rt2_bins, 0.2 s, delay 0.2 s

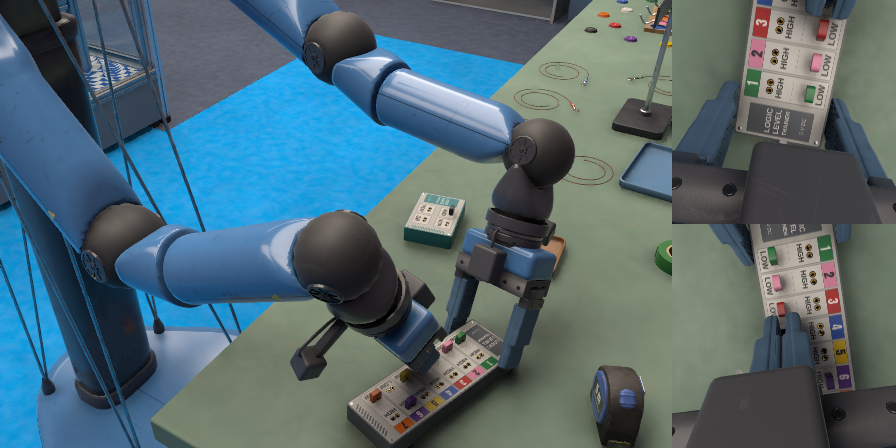R 675 -133 48, 16 48 -86, 95 -31 1, 5. L 716 -58 27, 0 -45 -89, -94 30 -15, 71. Camera 885 -618 592, -45 68 -58, 84 54 -1

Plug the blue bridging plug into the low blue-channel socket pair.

0 129 128 131 128 128 128 255 128 128 128 128 128 128 89
